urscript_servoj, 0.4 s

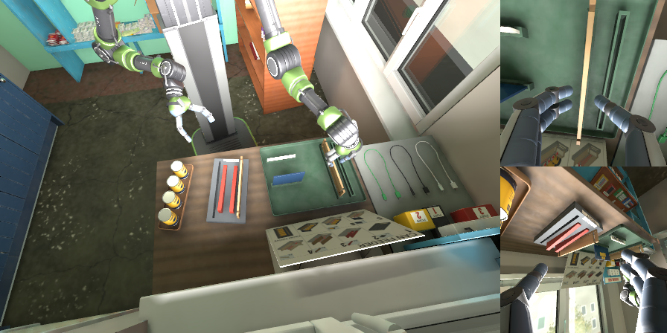R joints -38 -40 139 -54 -68 -53, 369 -124 1000, 68 35 -64, -46 89 0, 109, tips 0 -63 146, 12 63 147, -12 63 146. L joints 8 36 56 -34 -79 -108, 682 353 901, -2 -7 -100, 23 97 -7, 31, tips 0 25 145, 12 -24 146, -12 -24 146. Torso joints 697. Base. Camera 956 -114 1734, -42 14 -90, 38 92 -4
servoj([-0.6715, -0.7054, 2.4272, -0.9365, -1.1834, -0.9195]) # right
rq_move(35) # right
set_thumb([0.000, -0.063, 0.146]) # right
set_index([0.012, 0.063, 0.147]) # right
set_middle([-0.012, 0.063, 0.146]) # right
servoj([0.1323, 0.6201, 0.9858, -0.5937, -1.3855, -1.8898]) # left
rq_move(192) # left
set_thumb([0.000, 0.025, 0.145]) # left
set_index([0.012, -0.024, 0.146]) # left
set_middle([-0.012, -0.024, 0.146]) # left
set_torso([0.697])
set_base([0.000, 0.000, 0.0000])

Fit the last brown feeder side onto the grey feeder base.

rq_move(34) # right
set_thumb([0.000, -0.064, 0.146]) # right
servoj([0.1292, 0.6210, 0.9647, -0.5964, -1.3701, -1.8756]) # left
rq_move(200) # left
set_thumb([0.000, 0.022, 0.145]) # left
set_index([0.012, -0.021, 0.146]) # left
set_middle([-0.012, -0.021, 0.146]) # left
set_base([0.000, 0.000, -0.0002])
